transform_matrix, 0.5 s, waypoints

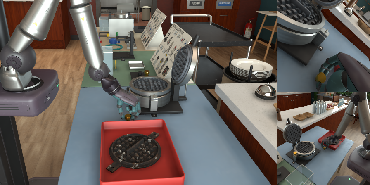R 448 47 30, 0 0 -100, 99 10 0, 23, tips 15 25 125, 24 64 126, 7 63 126, -10 40 66, -21 39 59. Base. Camera 468 -865 581, 2 90 -44, 100 -1 2
matrix: -0.100 0.995 -0.002 0.448 0.995 0.100 -0.002 0.047 -0.002 -0.003 -1.000 0.030; gripper: 0.023; thumb: 0.015 0.025 0.125; index: 0.024 0.064 0.126; middle: 0.007 0.063 0.126; ring: -0.010 0.040 0.066; little: -0.021 0.039 0.059
base: 0.000 0.000 0.000

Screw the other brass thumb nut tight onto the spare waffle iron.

matrix: -0.100 0.995 -0.003 0.448 0.995 0.100 -0.002 0.047 -0.002 -0.003 -1.000 0.029; gripper: 0.006; thumb: 0.016 0.043 0.120; index: 0.022 0.053 0.123; middle: 0.006 0.057 0.123; ring: -0.010 0.040 0.061; little: -0.020 0.040 0.055
